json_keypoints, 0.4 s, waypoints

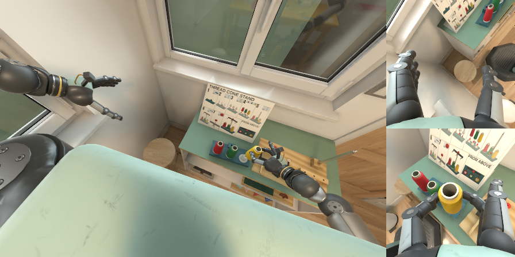R 442 -213 208, 63 52 -58, 64 -77 -1, 40, tips 0 -29 145, 23 84 143, 0 28 146, -23 78 145. L 354 421 463, 56 -36 -75, -80 -49 -36, 126, tips 0 76 145, 23 -74 147, 0 -74 147, -23 -74 147. Base. Camera 115 22 837, 48 16 -86, 32 -95 0
{"right": {"points": [366.9, -275.8, 277.1, 423.0, -189.8, 208.1, 461.2, -235.9, 207.7], "thumb": [0.0, -29.2, 144.6], "index": [23.0, 84.0, 143.1], "middle": [0.0, 28.3, 146.1], "ring": [-23.0, 78.3, 144.8]}, "left": {"points": [286.9, 464.6, 553.3, 295.3, 386.0, 437.2, 411.8, 457.0, 489.4], "thumb": [0.0, 75.8, 144.9], "index": [23.0, -74.1, 146.5], "middle": [0.0, -74.1, 146.5], "ring": [-23.0, -74.1, 146.5]}, "base": [0.0, 0.0, 0.000]}

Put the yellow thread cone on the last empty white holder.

{"right": {"points": [376.8, -264.2, 255.0, 437.5, -183.9, 186.0, 466.4, -218.7, 185.7], "thumb": [0.0, -16.0, 140.9], "index": [23.0, 88.8, 139.8], "middle": [0.0, 6.3, 139.3], "ring": [-23.0, 78.4, 144.7]}, "left": {"points": [286.8, 464.3, 553.3, 295.3, 385.7, 437.2, 411.7, 456.8, 489.6]}, "base": [0.0, -0.1, 0.000]}
